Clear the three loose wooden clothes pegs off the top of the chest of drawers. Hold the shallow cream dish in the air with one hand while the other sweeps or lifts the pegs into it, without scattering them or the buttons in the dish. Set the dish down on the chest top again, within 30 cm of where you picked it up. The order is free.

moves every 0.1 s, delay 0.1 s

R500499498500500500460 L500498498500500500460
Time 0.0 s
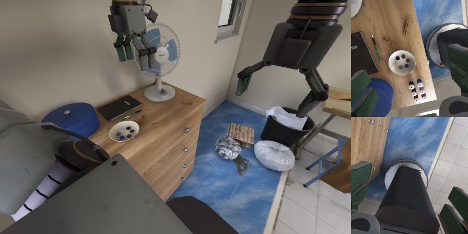C540 R556542315500600499574499433112e608499230 L470536361500600499574499433112e394498297

R498501503501500501460 L496503500499501499460
R496505511503499503460 L490510504497502498460
R492511521504498505460 L483520509495504496460
R489516530506498507460 L475529513493506494460e485524508
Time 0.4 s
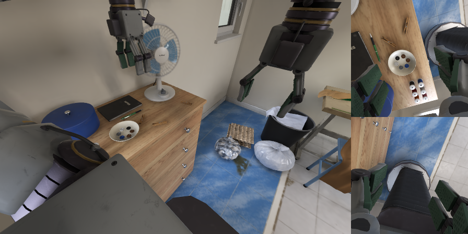C540 R555544319497600502575504433067e608501231 L467540362503600496572495431074e393501298

R487518536508498509470 L471533514492506494464e486523506
R486519538508498510500 L470534514491506494500e489521507
R487520538508498510500 L471534514491507494500e492519509
R487520538509498509500 L471534514491507494500e494517510
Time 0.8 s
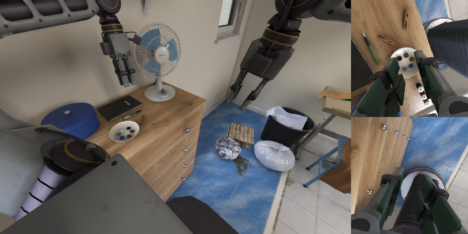C540 R549553335483598511575520437028e608508239 L455555369512598482564478426028e386511300

R487519538509498509500 L470535514491507494500e496516512
R486519538509497509500 L470534515492507494500
R485522537509497509500 L470536514492507494500
R485523536508498509500 L472537512492507494500
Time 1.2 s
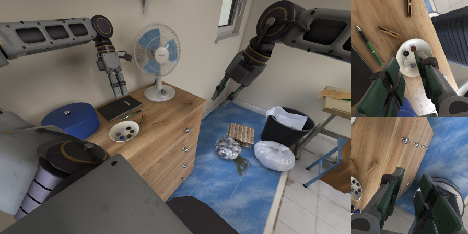C540 R542563352469593522573538444028e606518249 L442572376520592467552461424028e384519304

R484524532508498510500 L477538506491507494500
R483526527509498510500 L484539499491507494500
R486522519508499508500 L493532493492507495500
R490515510506499506500e498516506 L499522490494505496500
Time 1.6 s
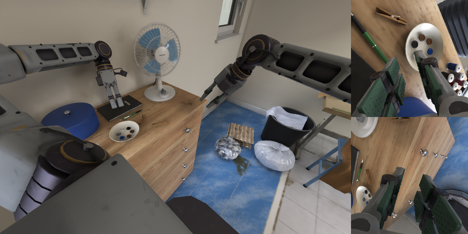C540 R535575366456585530569553451028e604531256 L433590378524584451539446426028e384525310

R494507503504499504500 L502511491497503498500
R498501499 L501502495
hold
R500499499
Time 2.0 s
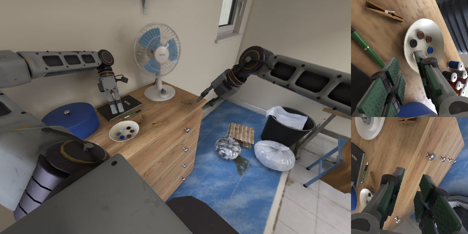C540 R533577368452581533567559454028e604535257 L433594376525581447535441427028e384527312

hold
hold
R500498497 L501498498
R500497496 L501497497
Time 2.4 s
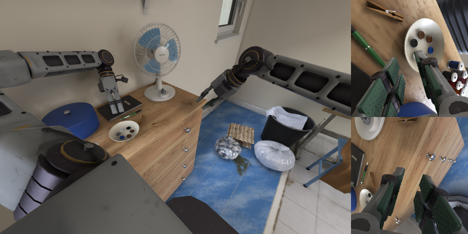C540 R533578368452581533567559454028e604535257 L433594376525581447535441427028e384527312

hold
hold
hold
L502506495500500499490
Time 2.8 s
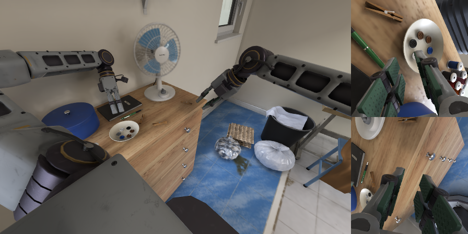C540 R533577368452581533567559454028e604535257 L434594376525581447535442427028e384527312

L505515491e501499502
L506519489
L507519489
L506517489
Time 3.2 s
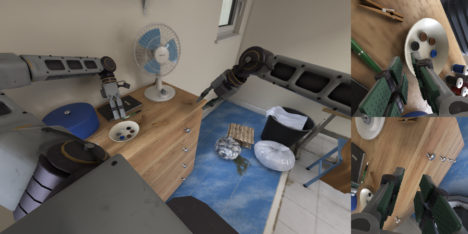C540 R533578368452581533567559454028e604535257 L436601372525581447534441427018e384527312

L504512490
L502506493
L501502497
hold
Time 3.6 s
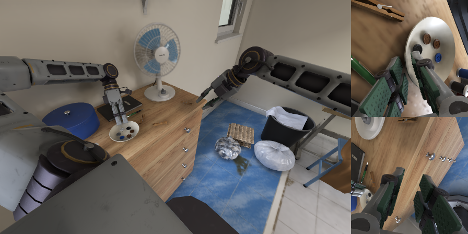C540 R533578368452581533567559454028e604535257 L437607369525581447534441427018e384527311

hold
L500498498500500500482
hold
hold
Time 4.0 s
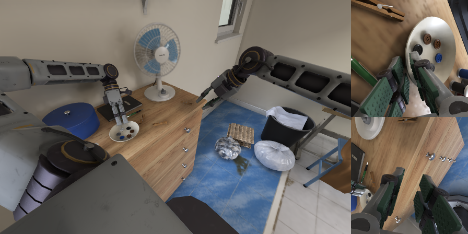C540 R533578368452581533567559454028e604535257 L438607369525581447534441427008e384527311

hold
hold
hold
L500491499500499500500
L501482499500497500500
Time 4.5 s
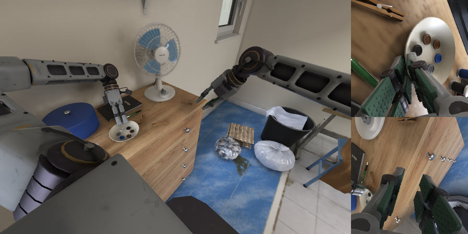C540 R533578368452581533567559454028e604535257 L437607369525581447534441427006e384527311

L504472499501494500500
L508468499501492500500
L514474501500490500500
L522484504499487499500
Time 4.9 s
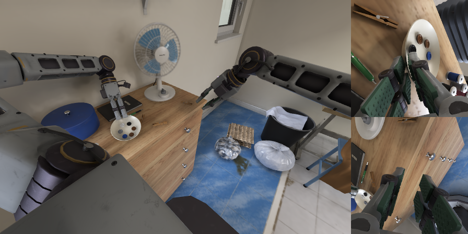C540 R533578368452581533567559454028e604535257 L439597369529581450541442430009e383524307

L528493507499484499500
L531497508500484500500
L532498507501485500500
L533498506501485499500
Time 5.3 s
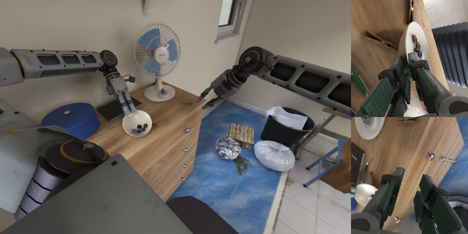C540 R533578368452581533567559454028e604535257 L451593373540581457555441441009e383524308

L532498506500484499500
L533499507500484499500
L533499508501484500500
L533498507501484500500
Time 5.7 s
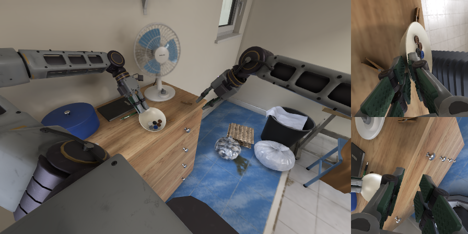C540 R533578368452581533567559454028e604535257 L465593377549581467567441455008e384525310

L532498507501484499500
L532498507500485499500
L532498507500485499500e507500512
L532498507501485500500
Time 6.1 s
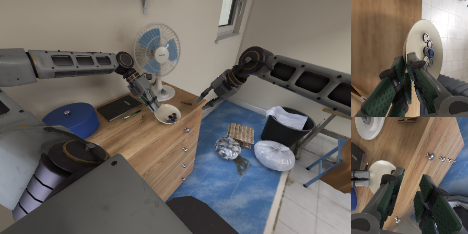C540 R533578368452581533567559454028e604535257 L480593380555581480576441473006e385526314

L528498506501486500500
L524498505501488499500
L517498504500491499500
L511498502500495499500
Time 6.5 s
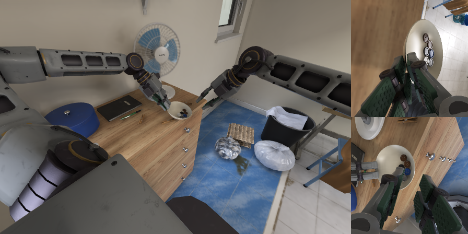C540 R532577368452581533567559454028e603535257 L492593384558581492580441489006e388525318

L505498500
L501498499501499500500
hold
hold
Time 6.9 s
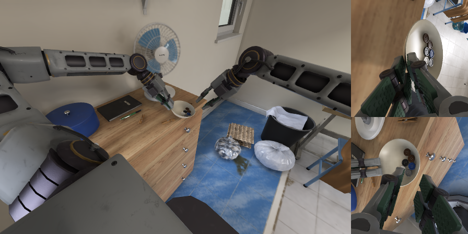C540 R532577368452581533567559454028e604535257 L495593385559581495580441493006e389525319

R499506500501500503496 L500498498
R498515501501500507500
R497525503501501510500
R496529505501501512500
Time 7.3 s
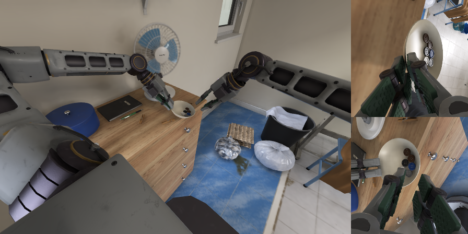C540 R532581369448578534564562454024e605538257 L495593385559581496581441493006e389525319

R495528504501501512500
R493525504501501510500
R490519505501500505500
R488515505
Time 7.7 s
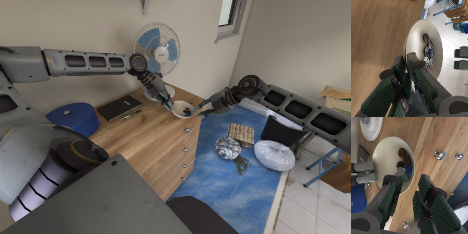C540 R529594371436568535551572454024e606553258 L495593385559581495581441493006e389525319

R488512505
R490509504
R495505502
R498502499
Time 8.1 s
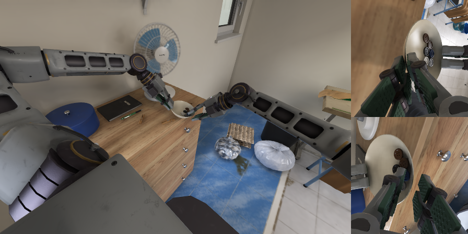C540 R525600374435567535551573454024e602557261 L495593385559581496581441493006e389525319

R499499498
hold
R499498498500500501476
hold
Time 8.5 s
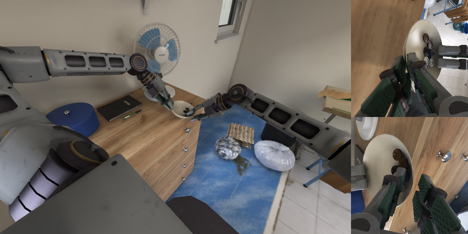C540 R524601375435567535551573454024e602557261 L495593385559581495581441493006e389525319

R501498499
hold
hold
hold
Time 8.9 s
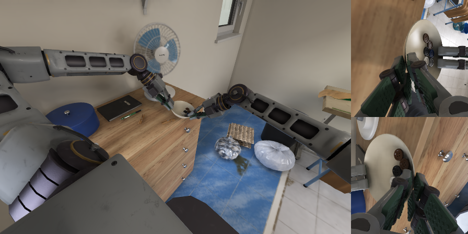C540 R523601375434567535550574454006e601558261 L495593385559581495581441493006e389525319

L499497498500500500515
hold
hold
hold
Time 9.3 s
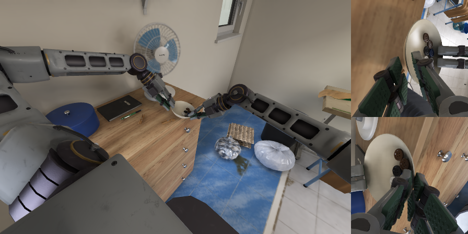C540 R524601375435567535550573454006e602558261 L495593384559581495581441493022e389525319

R499498498
hold
L497495499
L491488499
R500497499501500499500 L483485498501500503500
R500495502500501498500 L474488496501501508500
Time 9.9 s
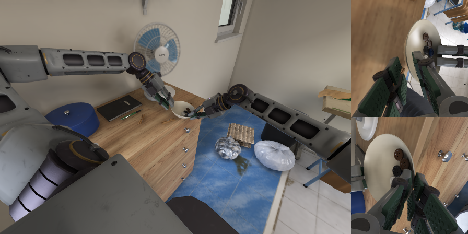C540 R524601375435567535550573454006e601558261 L493591385559581495581441493021e388524317

R500493505500502496500 L467495493501501512500
R501492507500502495500 L463501493502500515500
R501491508500502494500 L463505492502501516521
R501491510499503494500 L462506491501501516500e507479489
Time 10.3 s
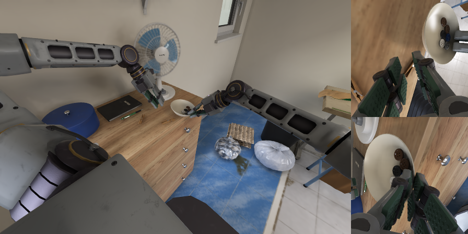C540 R524599377439570536553570453006e599554263 L480589383545589497589455492021e388516310

R501491510499503494500 L464508492501501516500
R501491509500502494500 L467510493502501517500
R500491509500502494500 L474514494502500517500
R500492508500503494500 L482518495501500516500
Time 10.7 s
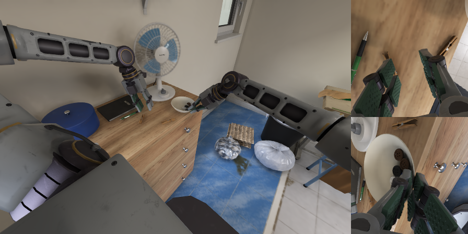C540 R524596383447576538558564450006e592549266 L464593380521598498597479490042e391507304

R501492506500502495500 L489518497501501513500
R501494504500501497500 L495514498501501509500
R500496502 L499507498501500505500
R500497499
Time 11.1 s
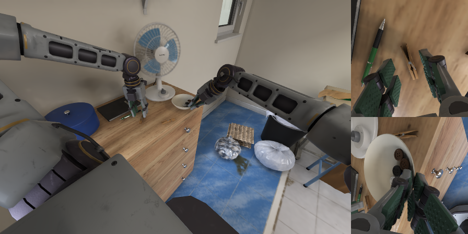C540 R524594386454580538561560448006e585545269 L458602379501600500599499489042e396503308

L499499498
hold
hold
L501505498500498500490
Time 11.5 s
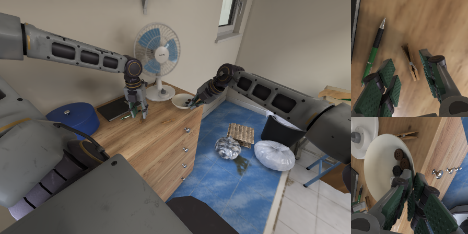C540 R525593386454580539561560448006e586545269 L458602379500600500599500489042e396503309

L502512497500496501500
L502513498
L501511498
L500506498
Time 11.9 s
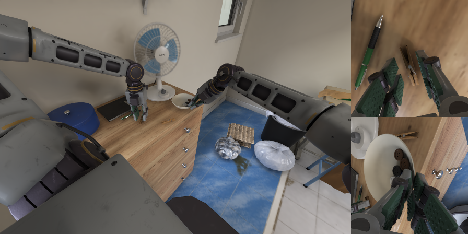C540 R525593386454580538561560448006e586545269 L458607379499600500600501492032e397503311

L500502498
hold
hold
L500498499500500500468
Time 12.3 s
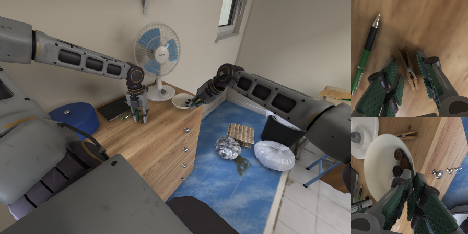C540 R525593386454580539561560448006e586545269 L458609379499600500600501492032e397504312

hold
hold
hold
hold
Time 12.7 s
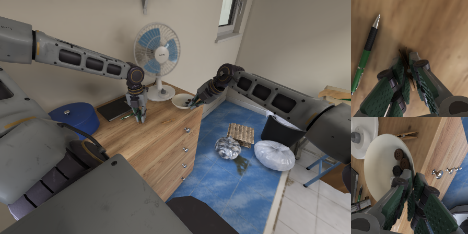C540 R525593386454580538561560448006e586545269 L458609379499600500600501492011e397504312

hold
L500497498
L500492498
L500485498
L501477498e500495495
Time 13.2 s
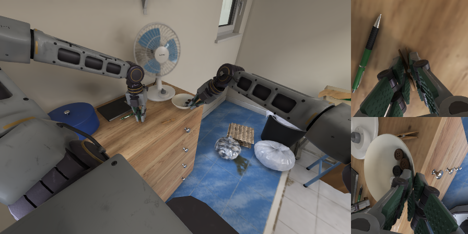C540 R525593386454580538561560448006e586545269 L458607378499600500600501492011e397504311

L500473498e501494494
L500477499e500497496
L500484499e500500499
L500491499
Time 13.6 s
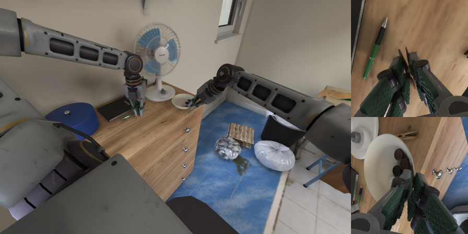C540 R525594387454580539561560448006e586545269 L458598379500600500600500492011e397501308

hold
hold
hold
L504496500500504500500
L509494502500508500500
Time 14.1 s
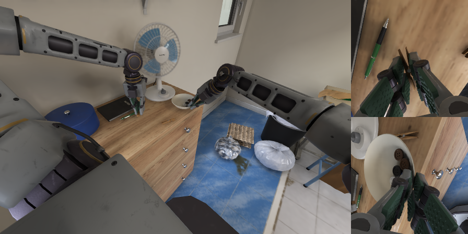C540 R525593386454580538561560448006e586545269 L459596379499600500600501492011e397501307

L514491504500512500500
L518490505500516500500
L520488506500518500500
L520488506500518500500
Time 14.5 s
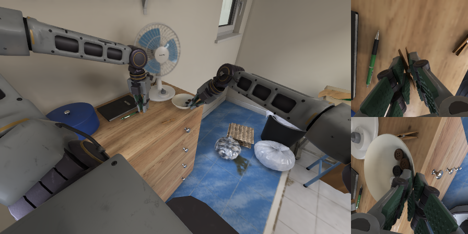C540 R525593387454580538561560448006e586545269 L464594381499600500597501474011e397504312

L520488506500519499500
L520488506501519499500e507511520
L520489506501518500500
L521489506500518500500
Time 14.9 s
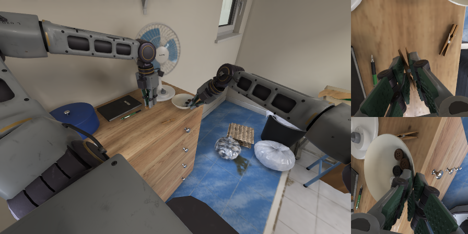C540 R525594386454580538561560448006e586545269 L473589385500600500585500448011e398509319

L521490506500518500500
L520491507500518500500
L521493507500518500500
L522494506500518500500e516502517
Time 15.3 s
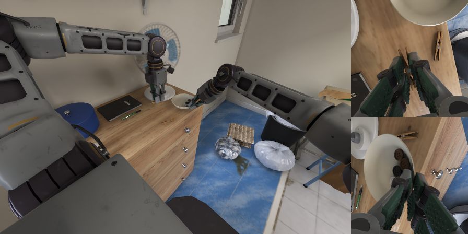C540 R524594386454580538561560448006e586545269 L482585388499600500568500426011e402513327

L522495506501519499500e519498515
L523496507501519499500
L523497507500518500500
L522498507500518500500
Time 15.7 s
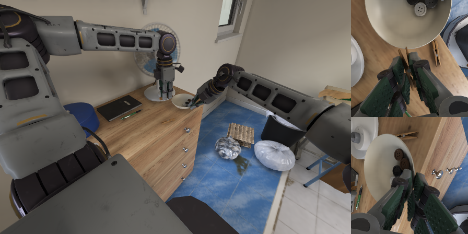C540 R524593386454580538561560448006e586545269 L492584392500600500544500410011e410513334

L522499507500518499500
L522498506501518499500
L522498506501518499500
L523498506500518500500
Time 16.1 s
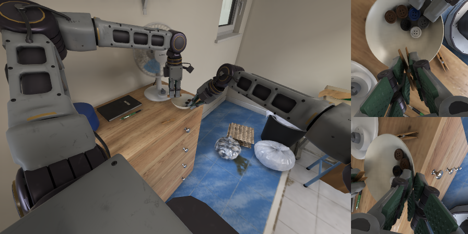C540 R524593386454580538561560448006e585545268 L501584396500600500518500402011e419511339

L522500506500518500500
L520501506501517499500
L515506505501513499500
L510511503500509500500
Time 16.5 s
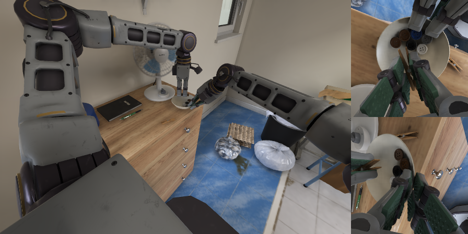C540 R524593386454580538561560448006e585545268 L510584400500600500490500400011e428510343

L505515501
L502516499
L500511498
L500504498500500499510
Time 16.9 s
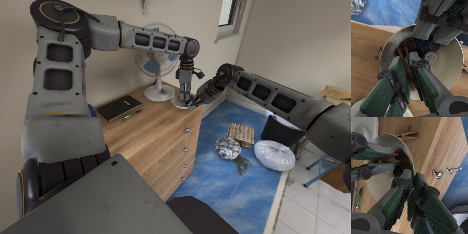C540 R524593386454580538561560448006e585545268 L513591401500600500482500402011e432511346

L500499498500500499508
hold
hold
L500497498
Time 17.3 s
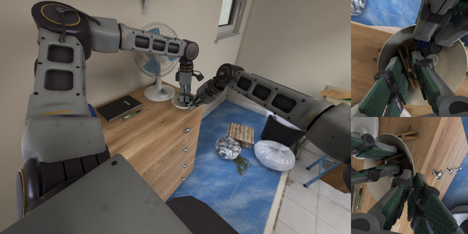C540 R524593386454580538561560448006e585545268 L514593401501600500482500402019e432512346

L500489498
L498480496
L491477488501496500500
L483480478501491501500e482494489
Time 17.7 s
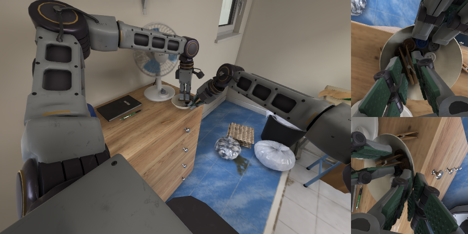C540 R524594386454580538561560448006e585545268 L513589401501600500482500402019e431511345

L477487471500488500500e475498487
L474494468499486500523
L474500469499485501500
L476503471500485501500
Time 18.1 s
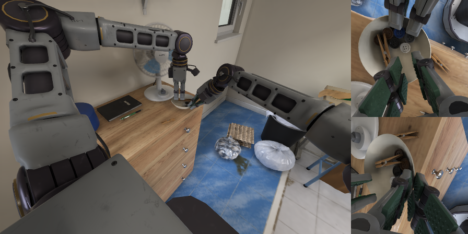C540 R524593386454580538561560448006e585545269 L505583390501600501499501400020e418511339

L478507473500486501500
L482516477499485500500
L485525481499484500500
L489533486500484501500e493508499
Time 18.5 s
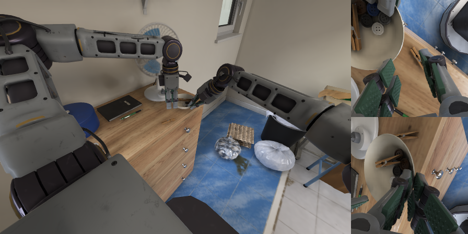C540 R524593386454580538561560448006e586545269 L496588379501600501521500402042e405518334

L493534491500486501500e500503502
L496526495500490500500
L498517496500493500500
L499506497
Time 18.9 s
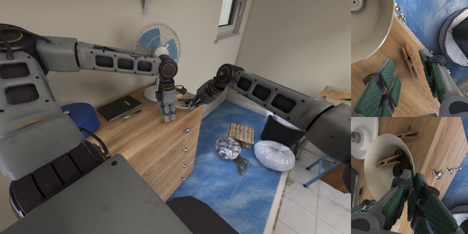C540 R524594386454580538561560448006e585545269 L493602375500600500541500409042e403521333

L499500498
hold
hold
L500503498500500500490
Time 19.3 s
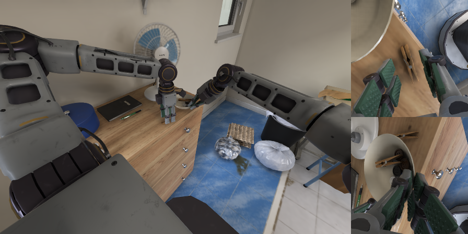C540 R524594386454580538561560448006e586545269 L493604374500600500543500410042e403521334

L501507498500499500500
L501508498
L500507498500500500500
L500504498
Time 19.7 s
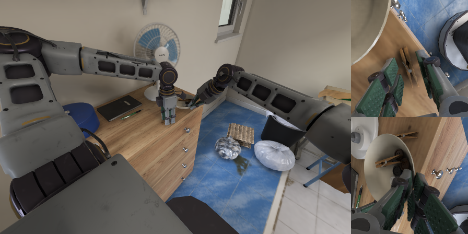C540 R524594386454580538561560448006e586545269 L493608374500600500544500410032e404522335

L499501498
hold
hold
hold
L500498499500500500468
